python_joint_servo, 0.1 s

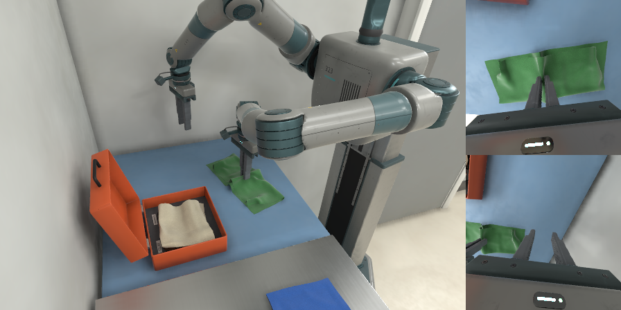R joints 126 -18 136 118 68 49 100, 512 -379 168, 0 0 -100, 5 -100 0, 44. L joints 90 -5 -109 110 -97 72 -60, 384 -132 39, 0 0 -100, 5 -100 0, 9. Torso joints 749. Base. Camera 883 617 749, -42 -71 -57, -87 50 2
right.servo_j([2.203, -0.313, 2.365, 2.053, 1.178, 0.851, 1.751])
right.gripper.move(0.044)
left.servo_j([1.577, -0.093, -1.903, 1.925, -1.688, 1.255, -1.053])
left.gripper.move(0.009)
torso.move(0.749)
base.move(0.000, 0.000, 0.000)

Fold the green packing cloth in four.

left.servo_j([1.627, -0.084, -1.849, 1.947, -1.625, 1.286, -1.058])
left.gripper.move(0.006)
